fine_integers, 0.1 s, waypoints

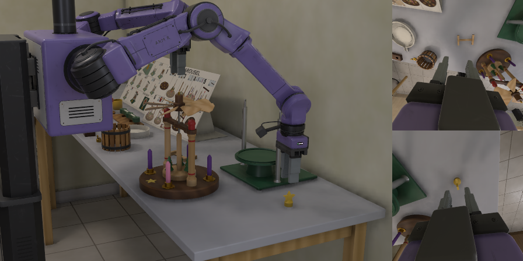R 586 -320 91, 0 0 -100, -13 -99 0, 34. L 499 271 313, 0 0 -100, 6 -100 0, 44. Base. Camera -245 -1464 591, 41 87 -26, 90 -43 0
58570,-31989,9056,31319,-2001,9,3362,49945,27060,31281,31363,917,-15,4351,0,0,0

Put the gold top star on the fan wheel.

58647,-31960,5773,31335,-1866,6,3362,49929,26991,31276,31406,925,77,4351,0,-1,11
